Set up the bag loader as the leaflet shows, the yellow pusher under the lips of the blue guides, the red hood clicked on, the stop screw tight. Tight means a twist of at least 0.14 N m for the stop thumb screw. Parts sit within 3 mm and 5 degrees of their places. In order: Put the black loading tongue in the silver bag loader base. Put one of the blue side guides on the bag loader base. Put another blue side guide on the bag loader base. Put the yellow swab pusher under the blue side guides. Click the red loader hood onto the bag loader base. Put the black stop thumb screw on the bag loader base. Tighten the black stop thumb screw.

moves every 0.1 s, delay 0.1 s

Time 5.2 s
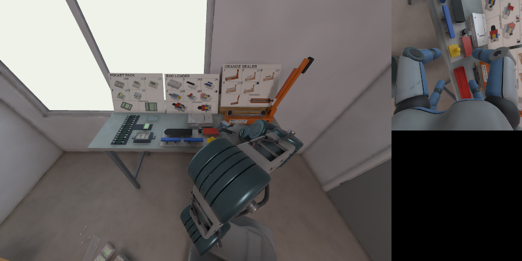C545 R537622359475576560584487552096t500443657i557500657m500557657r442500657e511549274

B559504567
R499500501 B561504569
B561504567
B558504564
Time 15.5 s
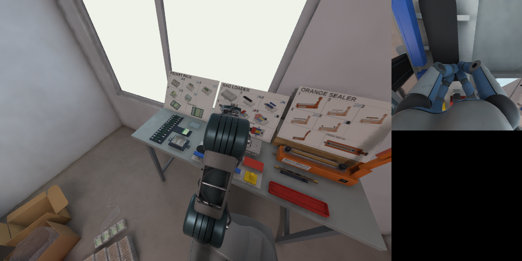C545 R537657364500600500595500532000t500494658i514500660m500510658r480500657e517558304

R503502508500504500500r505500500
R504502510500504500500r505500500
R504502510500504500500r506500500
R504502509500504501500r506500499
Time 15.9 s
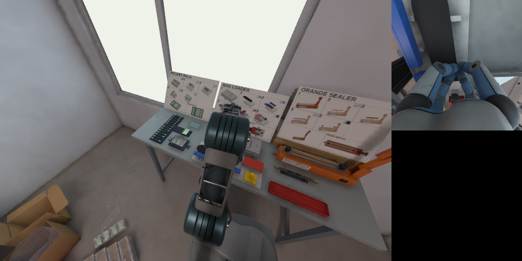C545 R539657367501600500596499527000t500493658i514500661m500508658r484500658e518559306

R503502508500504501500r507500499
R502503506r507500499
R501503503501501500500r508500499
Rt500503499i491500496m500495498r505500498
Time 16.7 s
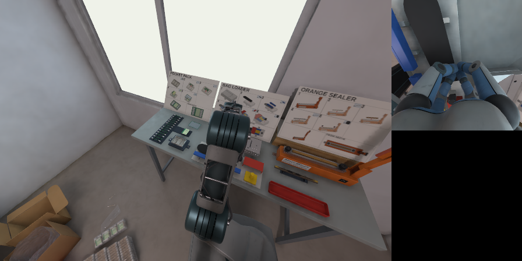C545 R540657370500600500598500522000t500493658i513500660m500508659r488500658e520560309

R500493501500498500500t500496498i494500494m500497495r503500495
R499485499500495500500t500469502i522500499m500526500r476500500
R494482491501491500500t500453501i536500499m500544500r464500500
R489486483500487500500t500462501i541500500m500540501r460500501
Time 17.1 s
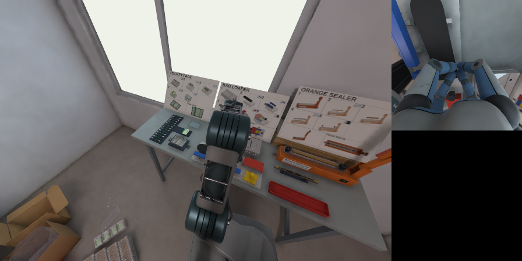C545 R539652369500600500596500527021t500478659i520500658m500518658r479500658e519559307

R488490482500488500500t500477498i529500498m500529499r473500499
R491493487500492500500
R495496493500496500500i505500499r495500499
hold
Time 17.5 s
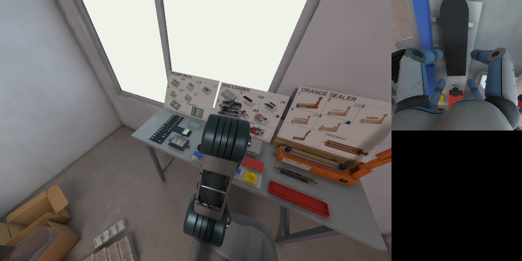C545 R535648363500600501591500541089t500446658i555500657m500554658r445500658e516555300

hold
hold
hold
R502506500
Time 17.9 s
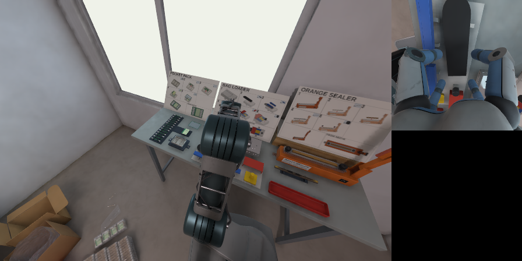C545 R535648363500600501591500541091t500445658i555500658m500555658r445500657e515555299

R504513500499499500500
R505518499
R503519499
R502516499
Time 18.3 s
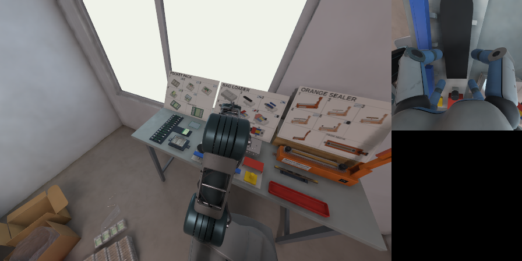C545 R536654362500600499591500542091t500445658i555500658m500555658r445500657e516556301

R501511500
R500506500
hold
R500500500
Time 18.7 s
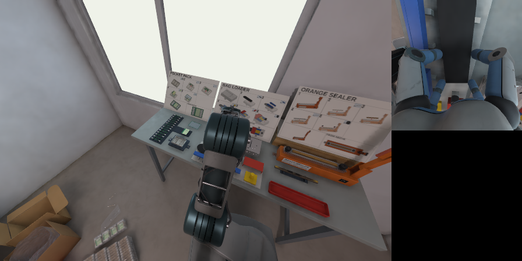C545 R536658362500600500591500542091t500445658i555500658m500555658r445500657e517557303

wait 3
R500499500t500505500i495500500m500495500r505500500
hold
Rt500505500i495500500m500495500r505500500
Rt500501500i499500500m500499500r501500500
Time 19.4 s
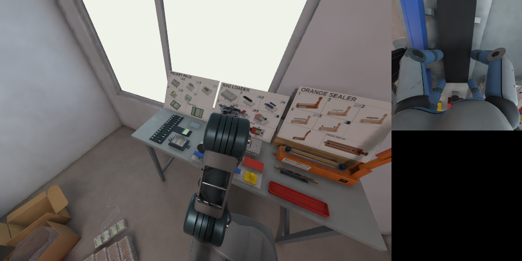C545 R536658362500600500591500542086t500448658i553500658m500553658r447500658e517557303

Rt500504499i493500499m500493499r507500499
Rt500505499i491500499m500491499r508500499
Rt500506499r509500499
Rt500506500i491500499m500491499r509500499
Rt500507499i490500498m500490498r510500498
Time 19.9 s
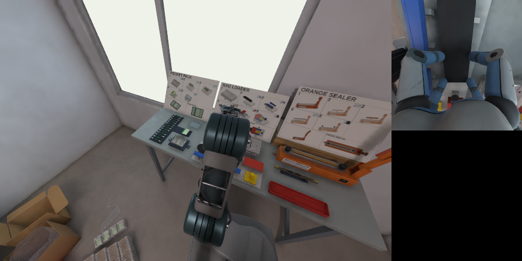C545 R536658363500600500591500542077t500452657i548500657m500548657r452500657e517557303

Rt500507499i489500498m500489498r510500498
Rt500508499i489500498m500489498r512500498
Ri488500497m500488497r513500497
Rt500509498i487500497m500487497r514500497
Rt500510498i485500497m500485497r515500497
hold
R500500500
R500492500
R502481501
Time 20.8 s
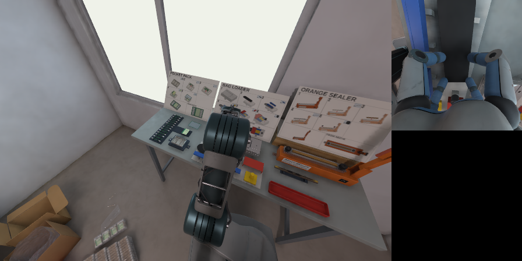C545 R536657362500600500591500542072t500454657i545500657m500545657r454500657e517557303

R510472505500501500500
R522469511500502500500
R536480519500503500500
R546493525500504500500
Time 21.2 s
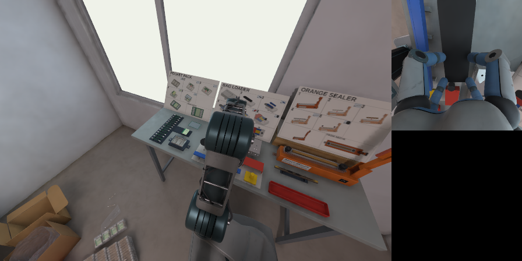C545 R543646366500600500592500540072t500454657i545500657m500545657r454500657e518555302

R551500527500505501500e530516532
R551501526500505501500e531516530
R545503522500504500500
R538506520
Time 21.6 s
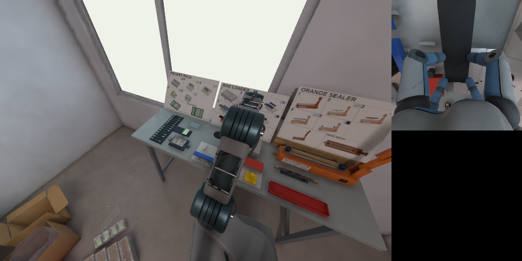C545 R564645377499600499594501534072t500454657i545500657m500545657r454500657e530561314

R527508514501501499500
R517508509
R508505504
hold
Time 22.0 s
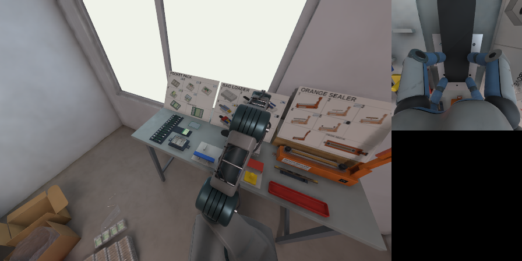C545 R574649382500600500595500532072t500454657i545500657m500545657r454500657e539565322

hold
hold
R500502500500501500500
R500504500
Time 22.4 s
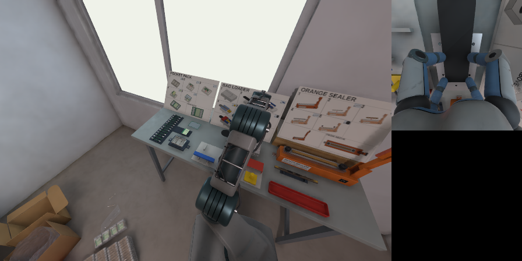C545 R574649382500600500595500532072t500454657i545500657m500545657r454500657e539565322

R500505500
R500505500
R502503499
R503502499
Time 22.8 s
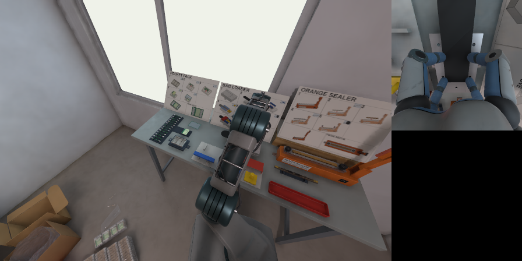C545 R575651382500600500595500532072t500454657i545500657m500545657r454500657e539566323

R502502499
R500502500
R499501500
hold
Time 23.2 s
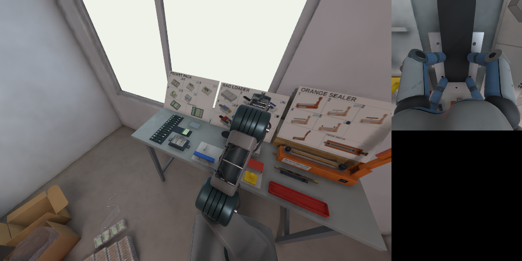C545 R575652382500600500595500532072t500454657i545500657m500545657r454500657e540566323

hold
hold
R500502500
R500504500
hold
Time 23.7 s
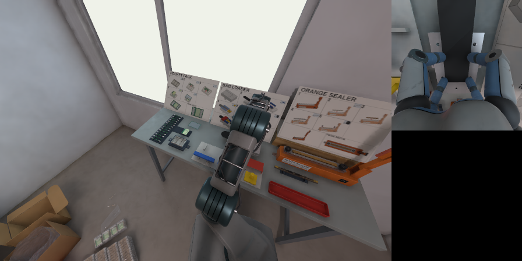C545 R575652382500600500595500532072t500454657i545500657m500545657r454500657e539566323

R500502500i486500496m500486496
Rt500506499i490500498m500490498r511500498
Rt500500499i499500499m500499499r502500499
Rt500496500i504500500m500504500r496500500
Ri505500500m500505500
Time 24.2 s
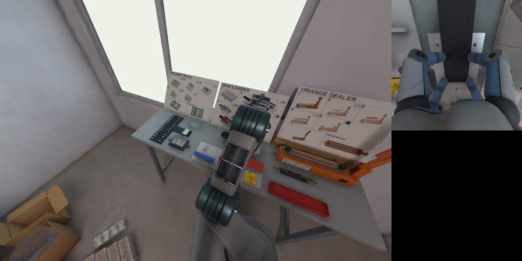C545 R575653382500600500595500532073t500454657i545500657m500545657r454500657e540566323

Rt500496501i506500501m500506501r495500501
Rm500503500r498500500
R500500499t500499500r499500500
R499500498
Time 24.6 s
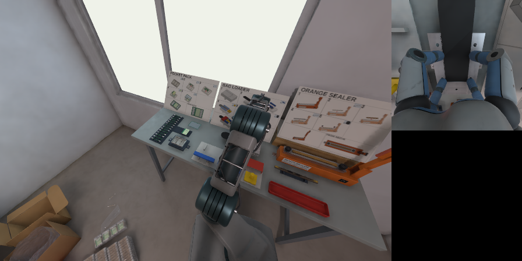C545 R575653382500600500595500532082t500449658i550500658m500550658r450500657e540566323

R498500497i501500500
R498501497
R499501497
hold
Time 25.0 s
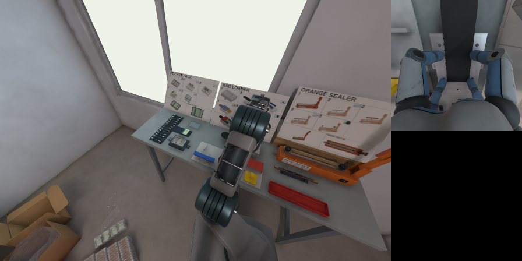C545 R574653381500600500595500532082t500449657i552500658m500550657r450500657e539566322

R500500499i498500499
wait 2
R499490500t500506500i495500500m500494500r506500500
R496480498t500512500i489500500m500488500r512500500
R481476492t500512500i489500500r512500500
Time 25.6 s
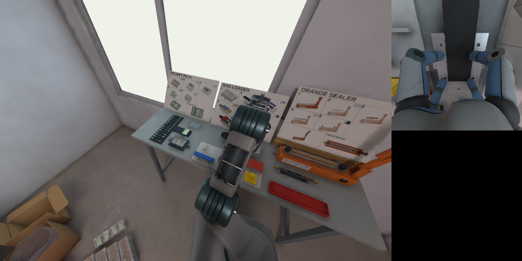C545 R574652381500600500595500532080t500450657i550500657m500550657r450500657e538565321

R464480485t500502500i497500500m500497500r503500500
R450488479t500505499i491500499m500491498r509500498
R443496476t500501500i499500500m500499500r501500500
R441500475t500506499i493500499m500493499r508500499
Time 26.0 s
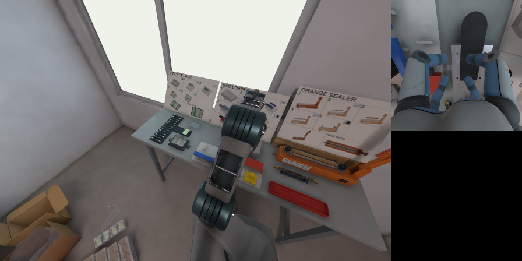C545 R560644375500600501595500532062t500459657i541500657m500540657r460500657e529559313

R440500475t500501501i500500501m500500501r499500501
R440500475t500502499i495500499m500496499r504500499
R441500476t500499501i501500501m500502501r497500501
R445501477e477497473
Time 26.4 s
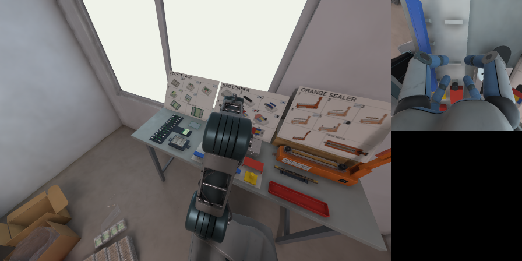C545 R534644364501600501595499531053t500464657i536500657m500536657r465500657e515554299

R451500479e481498476
R463500484e487499483
R477500491
R489501496
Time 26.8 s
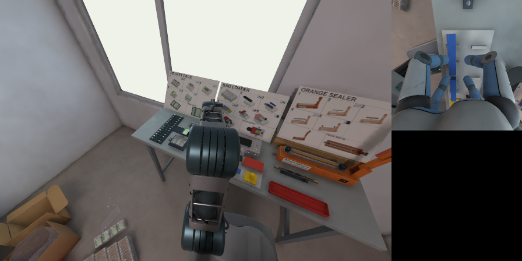C545 R514644355501600501595499531055t500463658i537500657m500537657r463500657e507553288

hold
R500500500
hold
hold
R500505500
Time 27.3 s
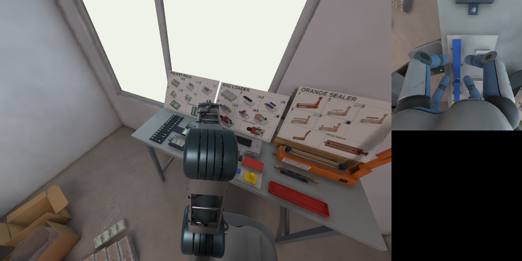C545 R511644354500600500595500532056t500463658i537500657m500537657r463500658e506552287

R500510500
R500515500
R501518500
R501519499
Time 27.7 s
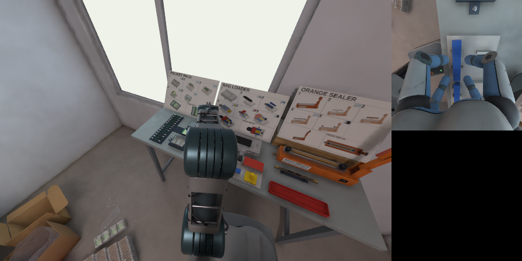C545 R511648354500600500595500532056t500463658i537500657m500537657r462500658e506553289

R500517500t500506500i495500500m500495500r505500500
R500513500
R500509500t500506500i495500500m500495500r505500500
Rt500506500i495500500m500495500r505500500
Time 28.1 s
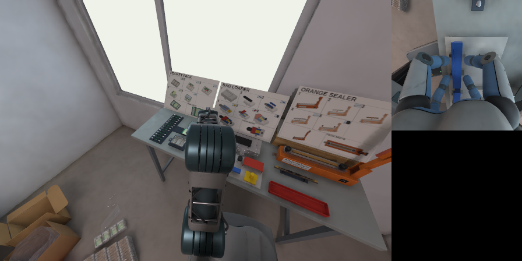C545 R511655354500600500595500532048t500467658i534500657m500534657r465500658e506554292

R500501500t500506500i495500500m500495500r505500500
Rt500506500i495500500m500495500r505500500
Rt500506500i495500500m500495500r505500500
Rt500500499i501500500m500499500r505500500
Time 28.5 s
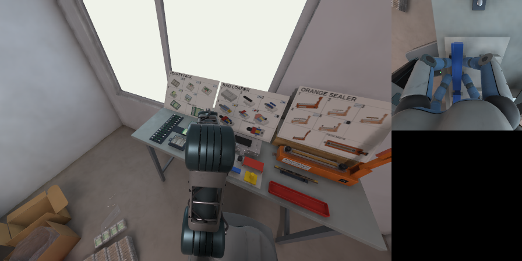C545 R511656354500600500595500532037t500473658i529500658m500529658r471500658e506554292

Rt500503499i498500500m500499500r501500500
Rt500506497i493500497m500493497r505500497
Rt500510496i487500495m500488495r510500495
Rt500511495i484500493m500484493r514500493
Rm500485494r513500495
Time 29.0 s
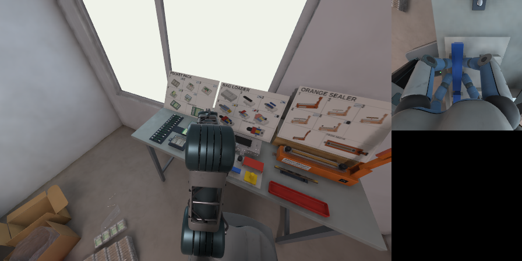C545 R511656354500600500595500532033t500475657i528500657m500528657r474500657e506554292

R501498501t500510496r512500495
R503491505
R506483511
R513475520
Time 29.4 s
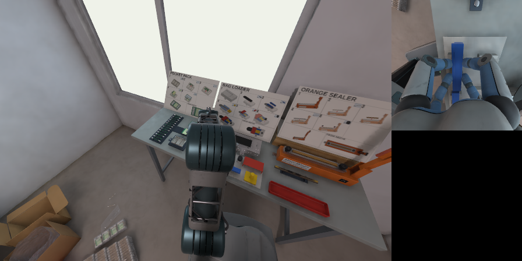C545 R511655355500600500595500532033t500475657i527500657m500527657r475500656e506554292

R523471528
R538478531
R551489529
R557496527
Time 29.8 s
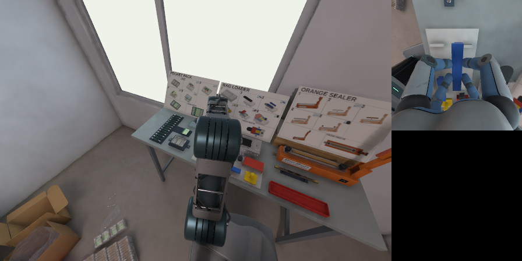C545 R524644367500600500595500532032t500475657i527500657m500527657r475500656e511555298

R558498527e527512531
R557499527
R558499526
R558499526
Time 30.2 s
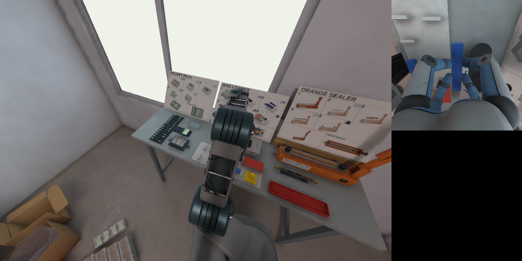C545 R549643379500600500595500532032t500475657i527500657m500527657r475500656e523559312

R557499526
R550502523
R541506519t500509497i485500494m501486494r511500496
R524512511m501486494
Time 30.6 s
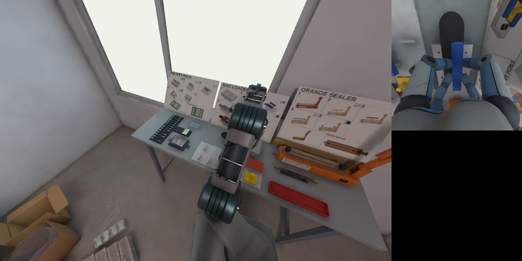C545 R569643388500600499595500532032t500475657i527500657m500527657r475500656e538565325

R510515504m501486494
R501510501m502486494
R500504500m502486494
Rm502486494
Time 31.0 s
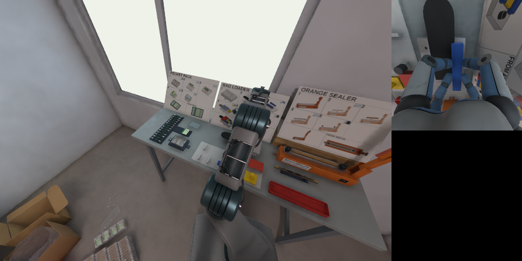C545 R576648391500600500595500532033t500475657i527500657m500527657r474500657e543568329

Rm502486494
Rm502486494
R500500500m502486494
R499502499501499499500m502486494
R499503499m502486494
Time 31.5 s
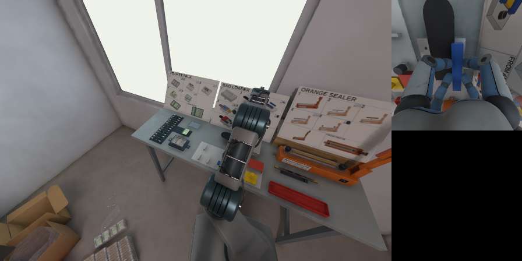C545 R576648391500600500595500532033t500475657i527500657m500527657r474500657e543568329

R499502499500499500500m502486494
R501503500m502486494
R501505500m502486494
R500505500m502486494
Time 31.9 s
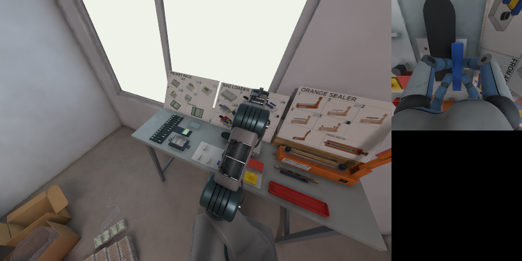C545 R576650391501600501594499533033t500475657i527500657m500527657r474500657e542568329

R500505500m502486494
R500505500m502486494
R500505500m502486494
Rm502486494
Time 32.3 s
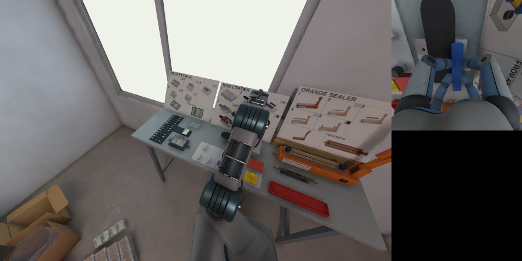C545 R576652391501600501594499533033t500475657i527500657m500527657r474500657e542569329

Rm502486494
Rm502486494
Rm502486494
Rt500507498i489500496m502489496r508500497
Rt500502499i496500499m501496499r503500499
R500501499t500499500i501500500m500501500r499500500
Rt500497500i503500500m500503500r497500500
R500501500t500495500i505500500m500505500r495500500
R500500500t500490500i508500500m500508500r491500500
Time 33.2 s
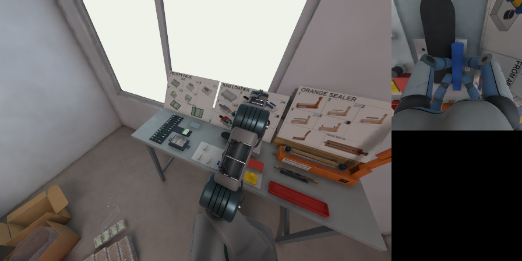C545 R576652391501600501594499533037t500473658i530500658m500529657r472500657e542569329

R500499500i508500500m500508500r492500500
Rt500496500i502500500m500503500r496500500
hold
Rm500498500
hold
R500498500t500497500i502500500m500502500r498500500
